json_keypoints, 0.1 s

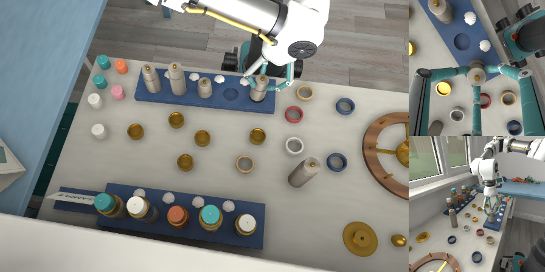R 357 -54 100, -6 -12 -99, -52 85 -7, 31, tips 0 -22 198, 19 11 199, -19 11 199. Base. Camera 812 -128 779, -38 -8 -92, -14 99 -3
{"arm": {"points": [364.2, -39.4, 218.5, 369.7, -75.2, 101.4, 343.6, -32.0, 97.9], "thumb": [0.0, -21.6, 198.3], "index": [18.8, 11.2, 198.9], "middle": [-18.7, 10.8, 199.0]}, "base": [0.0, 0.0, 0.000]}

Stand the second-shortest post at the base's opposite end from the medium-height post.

{"arm": {"points": [363.7, -41.5, 216.7, 365.3, -69.3, 98.6, 347.0, -38.8, 96.6], "thumb": [0.0, 1.4, 190.5], "index": [-10.2, -8.3, 185.9], "middle": [10.5, -9.1, 186.0]}}
